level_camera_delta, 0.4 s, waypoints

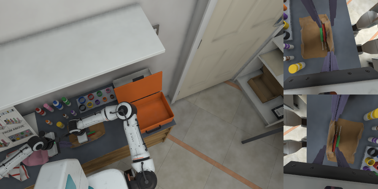R -353 1207 239, 0 100 0, -36 0 93, 40. L -474 1228 190, 32 94 12, 36 -1 -93, 2. Base. Camera 1281, 0 91 40, 100 1 0

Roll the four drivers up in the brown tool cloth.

R485522493500500500492 L500500500500500500501 B500500500
